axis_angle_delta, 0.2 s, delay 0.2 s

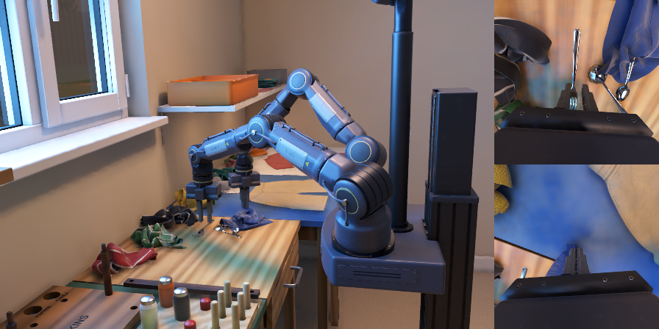R 502 -326 791, 0 4 -100, -86 -51 -2, 2. L 587 -119 805, 0 1 -100, -100 0 0, 20. Base. Camera 41 1355 1353, 25 -94 -23, -97 -25 -4

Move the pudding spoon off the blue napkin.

right position: 0.0 0.0 0.0; gripper: 0.0
left position: -5.1 -0.4 2.3; rotation: -0.02 -0.01 -1.00 1.5
base: 0.0 0.0 0.0
